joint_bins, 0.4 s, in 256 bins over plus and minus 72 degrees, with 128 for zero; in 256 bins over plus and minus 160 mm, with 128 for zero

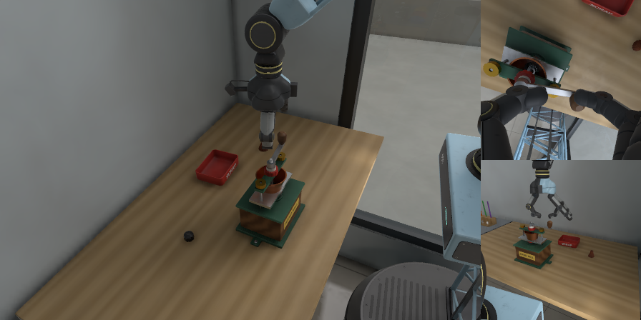R joints -23 15 -18 117 5 48 79, 597 64 240, 0 -1 -100, 23 -97 1, 33, tips 0 -29 158, 30 121 160, 0 27 160, -30 123 159. Torso joints 481. Camera 366 763 767, 32 -70 -63, -93 -37 -6

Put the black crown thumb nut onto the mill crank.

130 139 136 120 129 125 106 55 128 128 128 128 129 128 128 128 128 128 129 127 128
